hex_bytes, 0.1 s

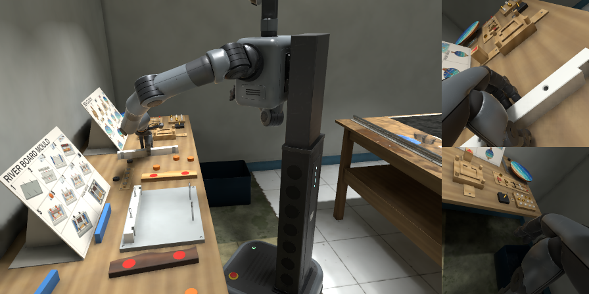R 105 394 1766, 0 100 0, -86 0 50, 96, tips 17 -13 122, 29 106 123, 6 107 125, -18 107 121. L -362 562 1427, 0 100 1, 18 1 -98, 43, tips 17 -17 123, 26 -77 125, 6 -76 124, -15 -77 121. Base. Camera 590, -1 36 93, 100 2 0

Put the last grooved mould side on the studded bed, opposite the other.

8008008008008008000008008008008008008008008008008008008008008008008008008009198017F4800800813800800813800800813800800800800
